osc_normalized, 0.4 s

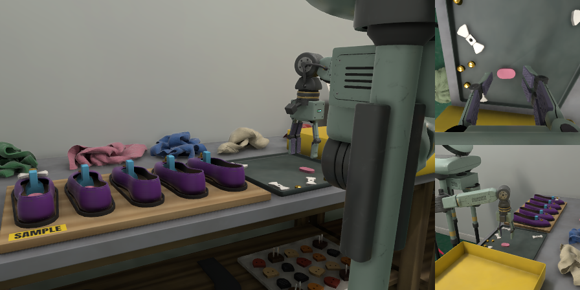R 627 -231 906, 0 1 -100, 99 17 0, 59. Base. Camera -140 474 1131, 86 -46 -21, -47 -88 1

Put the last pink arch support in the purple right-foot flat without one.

[0.003, -0.066, -0.084, 0.000, 0.000, 0.000, 0.02, 0.000, 0.000, 0.000]
